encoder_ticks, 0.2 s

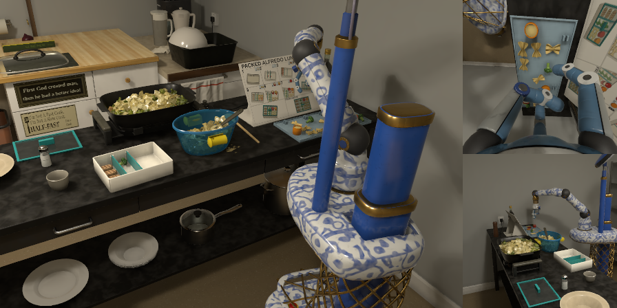R joints -28 45 -66 75 40 85 -23, 574 -75 1023, -1 0 -100, 98 -20 -1, 46, tips 0 28 103, 28 16 147, -28 16 147. Torso joints 493. Base. Camera -1017 722 1690, 84 -24 -50, -26 -97 2
1726,2561,1298,2907,2506,3010,1792,46,0,28,103,28,16,147,-28,16,147,493,0,0,2048

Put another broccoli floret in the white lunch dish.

1783,2620,1315,2863,2541,3030,1890,45,0,28,103,28,16,147,-28,16,147,493,0,0,2048
